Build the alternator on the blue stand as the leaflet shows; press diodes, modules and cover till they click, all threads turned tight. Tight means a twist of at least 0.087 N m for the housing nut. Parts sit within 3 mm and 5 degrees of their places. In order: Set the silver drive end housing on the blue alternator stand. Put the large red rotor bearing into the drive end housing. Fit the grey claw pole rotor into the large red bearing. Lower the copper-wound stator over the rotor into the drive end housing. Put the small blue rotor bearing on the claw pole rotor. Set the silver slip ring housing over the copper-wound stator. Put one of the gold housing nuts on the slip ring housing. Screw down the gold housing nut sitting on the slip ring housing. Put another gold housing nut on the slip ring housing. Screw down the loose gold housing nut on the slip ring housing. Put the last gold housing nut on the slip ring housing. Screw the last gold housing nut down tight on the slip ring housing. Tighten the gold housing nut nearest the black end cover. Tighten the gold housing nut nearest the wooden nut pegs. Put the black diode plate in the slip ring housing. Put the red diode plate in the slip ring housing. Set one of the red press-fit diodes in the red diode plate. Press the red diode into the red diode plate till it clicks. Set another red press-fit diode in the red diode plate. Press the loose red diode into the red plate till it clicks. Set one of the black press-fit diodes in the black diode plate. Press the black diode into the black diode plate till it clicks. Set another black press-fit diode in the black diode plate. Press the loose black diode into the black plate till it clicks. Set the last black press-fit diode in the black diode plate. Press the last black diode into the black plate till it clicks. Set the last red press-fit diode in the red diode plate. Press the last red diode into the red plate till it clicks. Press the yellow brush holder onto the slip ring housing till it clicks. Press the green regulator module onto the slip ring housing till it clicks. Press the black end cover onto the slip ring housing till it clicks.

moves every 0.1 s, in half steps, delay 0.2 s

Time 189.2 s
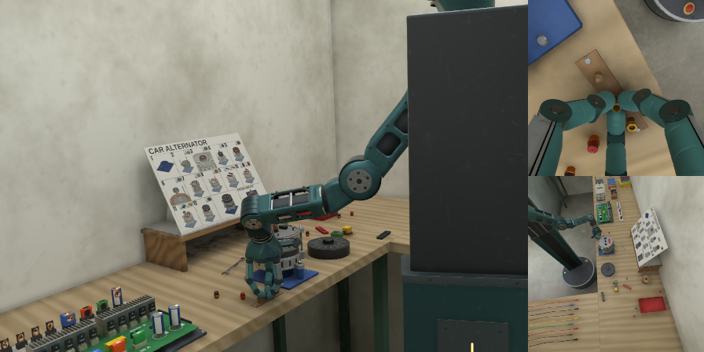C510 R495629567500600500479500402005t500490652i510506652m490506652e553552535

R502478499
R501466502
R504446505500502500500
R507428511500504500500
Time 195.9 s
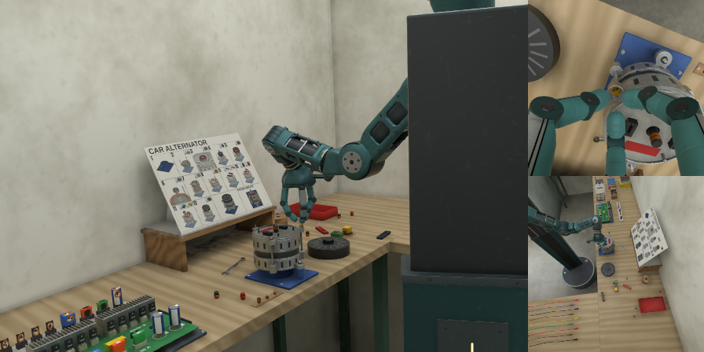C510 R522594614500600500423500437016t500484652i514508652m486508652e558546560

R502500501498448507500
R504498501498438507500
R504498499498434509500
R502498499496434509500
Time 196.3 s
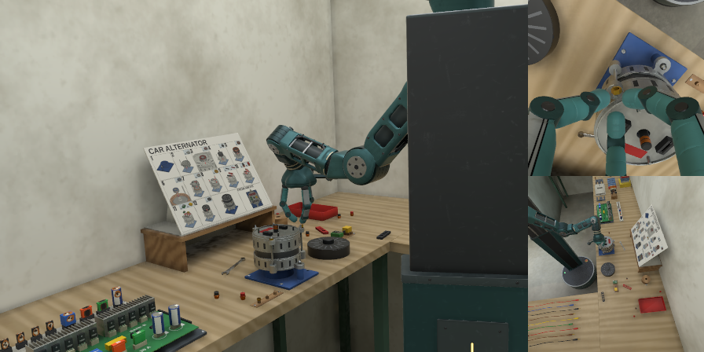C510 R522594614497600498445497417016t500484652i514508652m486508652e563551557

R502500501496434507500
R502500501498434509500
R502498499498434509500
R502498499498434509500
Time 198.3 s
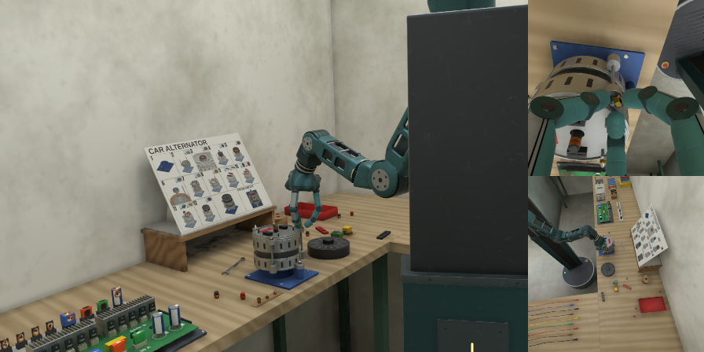C510 R522598614492599487546492412016t500484652i514508652m486508652e575557556

hold
Rt500504500i497498500
Rt500504500i496498500m504498500
Rt500499500i496498500m504498500
Ri501500500m504498500
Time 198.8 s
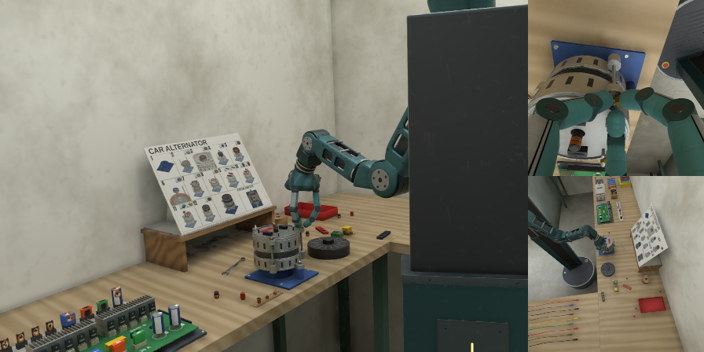C510 R522597614491599487546492412010t500488653i511506652m488507652e575557556

Rm505497500
Rm504498500
R500500500502500499500t500502499i497498499m502499499
Rt500505498i493496497m504497496
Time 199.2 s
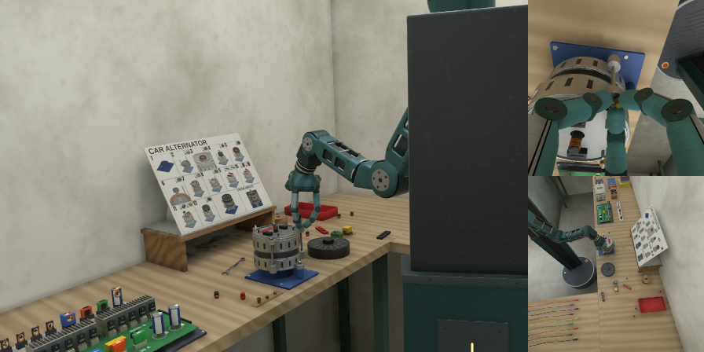C510 R522598614492599486546492412008t500486652i512507652m492505653e575557556

Rt500504499i494497498m503498497
Rt500503499
Rt500504499i495497498m504498498
Rt500504498i494497497m505497497
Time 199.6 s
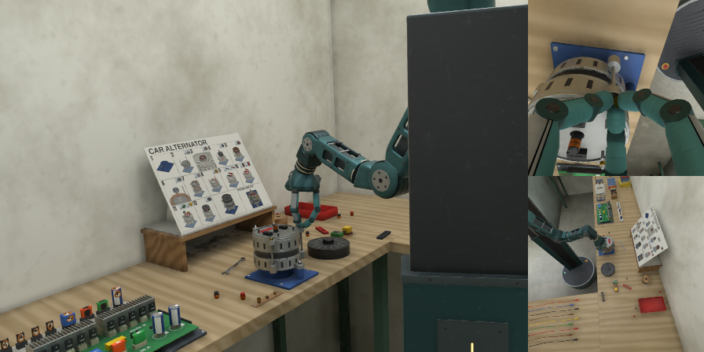C510 R522598614492599487546492412005t500488652i509505652m492505652e575557556

hold
hold
Ri494497497
hold
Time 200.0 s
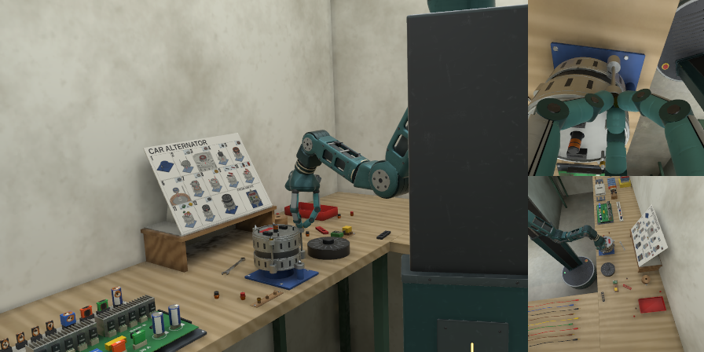C510 R522598614492599487546492412005t500488652i509505652m492504651e575557556

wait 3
R500496500
R500494500
R500492500t500505498m503497499
R500494500i494497497m502498499
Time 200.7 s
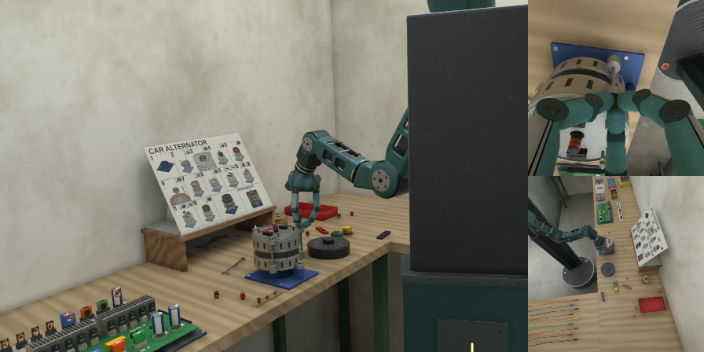C510 R522597614492599487546493412003t500488652i509505652m493504651e575557556

Rt500504498i494497497
R500498500m502498499
Rm502498499
hold
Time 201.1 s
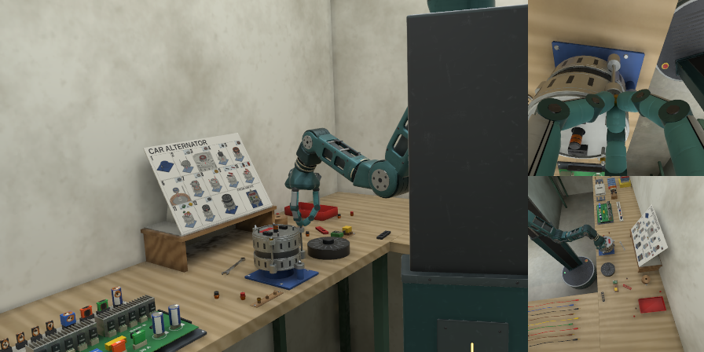C510 R522596614492599487546492412002t500489652i509505652m494504651e575557556

hold
R500498500
R500494500
R500492500
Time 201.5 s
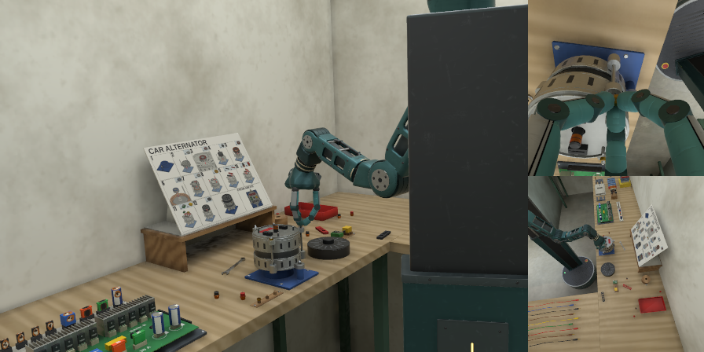C510 R522596614492599487546492412002t500489651i509505652m494504651e575557556

R500492500
R500490500
R500486500
R500484500
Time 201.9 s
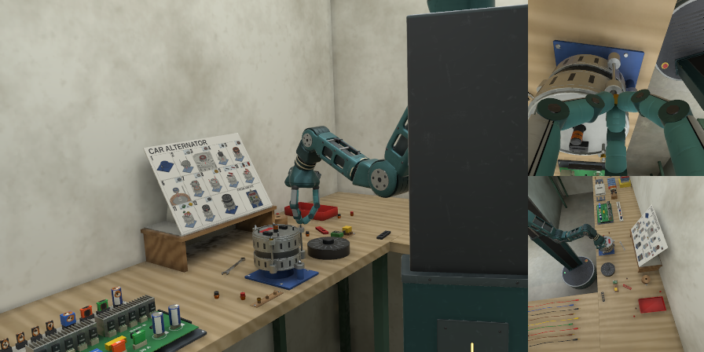C510 R522595614492599487546492412002t500489651i508505652m494503651e574557557

R500486500
R500490500
hold
hold
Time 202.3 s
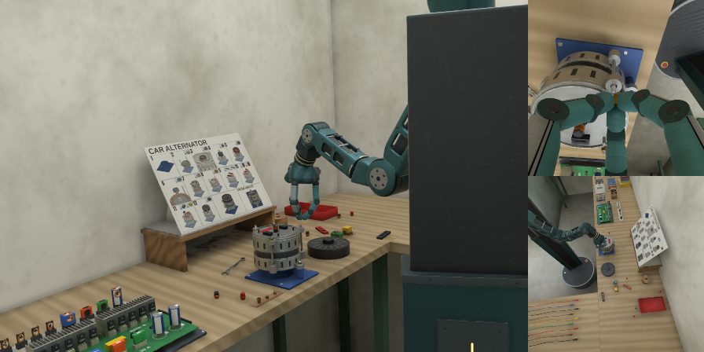C510 R522591614492599487546493412002t500489651i508505652m494503651e574556557

Ri493497496m501499499
R499500498
R496490493
R488480487
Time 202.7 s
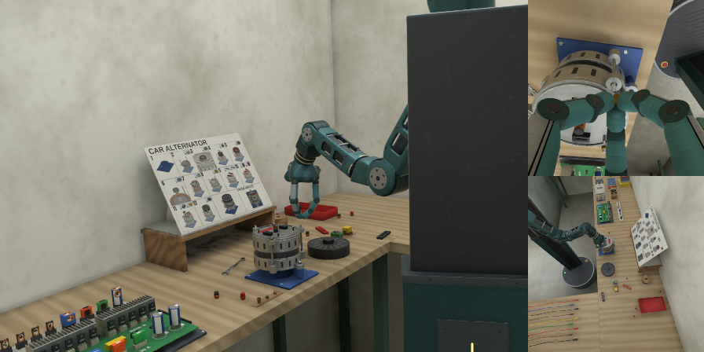C510 R522591614492599487546493412002t500489651i508505651m494504651e574556557

R474482472502498499500
R459490457
R452494447503498497500
R450494445503498497500
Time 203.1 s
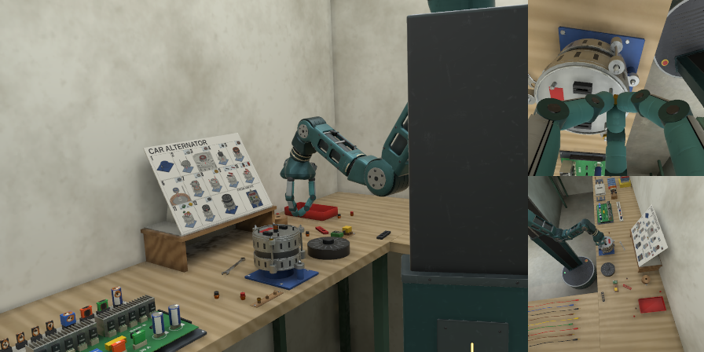C510 R517588608492599488547493412002t500489651i508505651m494504651e571556555

R450496445503498497500
R450498445502498499500
R450498445502498499500
R452498447504498499500
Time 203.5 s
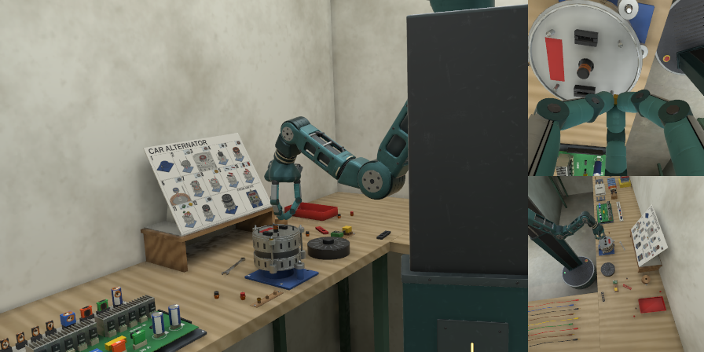C510 R506587596494599491548495412002t500489651i508505651m494504651e566556550

R450498447504496499500
R450498445503496497500
R450498445
R450498445502498499500
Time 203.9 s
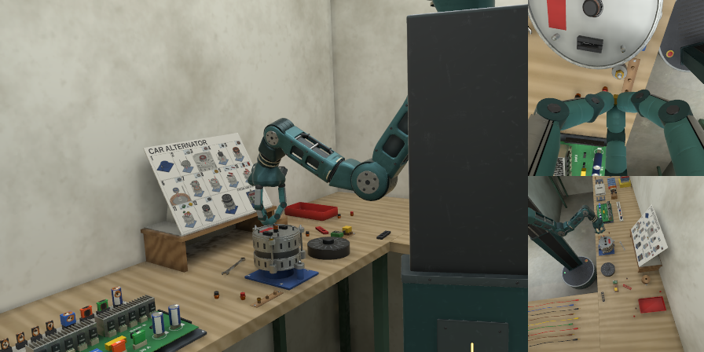C510 R495587584496600493550496413002t500489651i508505651m494504651e560555544

R450498447504498499500
R452498447504498499500
R450498445504498499500
R450500445503498497500
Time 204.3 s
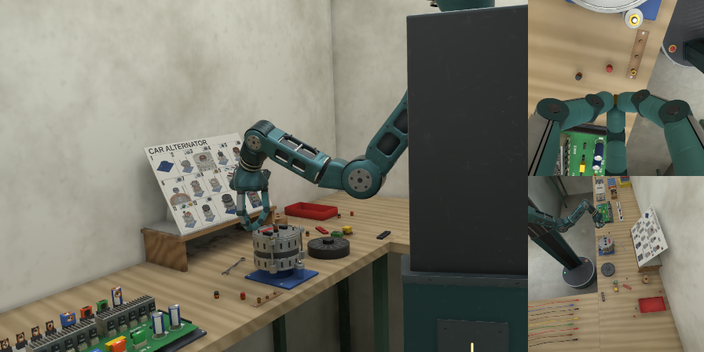C510 R484586573497600496551498414002t500489651i508505651m494504651e554552539

R450498445503498497500
R450498445502498499500
R450498447502498499500
R453498449504498499500
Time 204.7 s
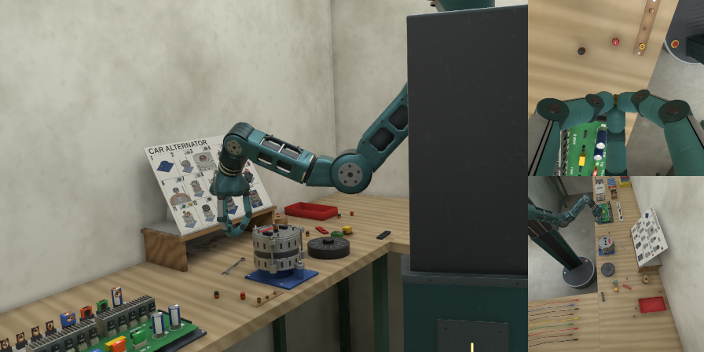C510 R474586560499600498552499415002t500489651i508505651m494504651e546547534

R461498455504498499500
R467500463502498499500
R482500480
R496500493
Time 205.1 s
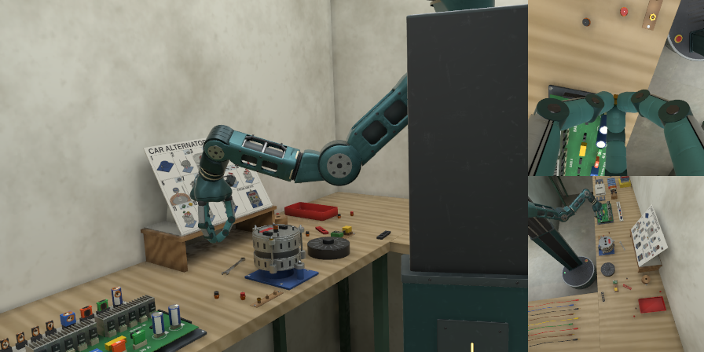C510 R465586551500600500554500416002t500489651i508505651m494504651e539540529

hold
hold
hold
hold
